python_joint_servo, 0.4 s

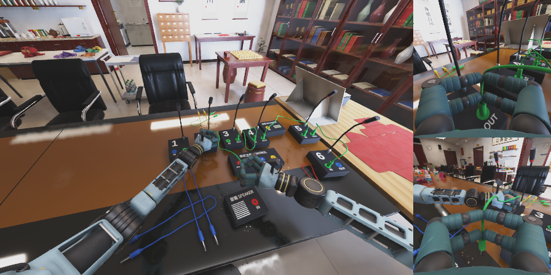R joints -9 68 -21 127 149 -15 -7, 430 -118 172, 53 84 -13, 85 -53 0, 0, tips 19 -5 109, 19 8 109, -19 8 109, -19 -8 109. L joints 34 3 -40 61 12 0 96, 686 -41 104, 84 -54 -7, -54 -84 -9, 0, tips 19 8 108, 19 -7 108, -19 -8 108, -19 8 108. Torso joints 653. Base. Head 0 44. Camera 134 -2 597, 72 0 -69, -1 -100 0
right.servo_j([-0.162, 1.192, -0.368, 2.223, 2.592, -0.260, -0.119])
right.gripper.move(0.000)
right.move_thumb(0.019, -0.005, 0.109)
right.move_index(0.019, 0.008, 0.109)
right.move_middle(-0.019, 0.008, 0.109)
right.move_ring(-0.019, -0.008, 0.109)
left.servo_j([0.588, 0.053, -0.706, 1.060, 0.216, -0.004, 1.672])
left.gripper.move(0.000)
left.move_thumb(0.019, 0.008, 0.108)
left.move_index(0.019, -0.007, 0.108)
left.move_middle(-0.019, -0.008, 0.108)
left.move_ring(-0.019, 0.008, 0.108)
torso.move(0.653)
base.move(0.000, 0.000, 0.000)
head.move(-0.008, 0.760)

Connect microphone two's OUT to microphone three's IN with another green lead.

right.servo_j([-0.170, 1.192, -0.362, 2.227, 2.593, -0.259, -0.123])
right.move_thumb(0.019, -0.001, 0.107)
right.move_index(0.019, 0.002, 0.105)
right.move_middle(-0.019, 0.003, 0.106)
right.move_ring(-0.019, -0.002, 0.106)
left.servo_j([0.579, 0.050, -0.699, 1.060, 0.210, 0.009, 1.665])
left.gripper.move(0.025)
left.move_thumb(0.019, 0.020, 0.109)
left.move_index(0.019, -0.020, 0.109)
left.move_middle(-0.019, -0.021, 0.109)
left.move_ring(-0.019, 0.020, 0.109)
